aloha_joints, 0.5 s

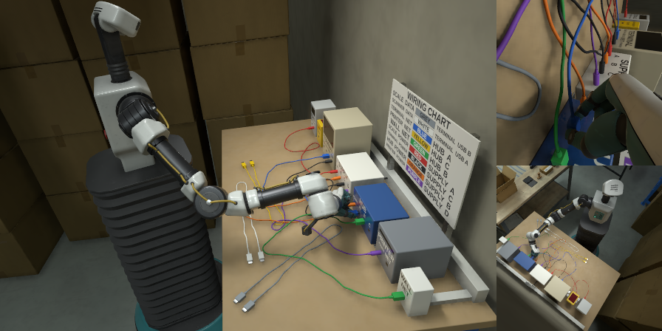R joints 27 42 68 83 -61 -123, 586 -478 886, 75 -17 -64, 18 98 -5, 3, tips 17 35 124, 16 60 126, 7 45 62, -10 43 55, -22 42 50. Torso joints 370. Base. Camera 22 -1197 1658, 25 81 -53, 93 -36 -10
[0.467, 0.741, 1.180, 1.451, -1.069, -2.146, 0.03, 0.017, 0.035, 0.124, 0.016, 0.060, 0.126, 0.007, 0.045, 0.062, -0.010, 0.043, 0.055, -0.022, 0.042, 0.050, 0.370, 0.000, 0.000, 0.000]

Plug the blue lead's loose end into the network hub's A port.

[0.547, 0.716, 1.076, 1.440, -1.109, -2.212, 0.00, 0.019, 0.069, 0.108, 0.023, 0.024, 0.107, 0.007, 0.045, 0.062, -0.010, 0.043, 0.055, -0.021, 0.042, 0.051, 0.370, 0.000, 0.000, 0.000]
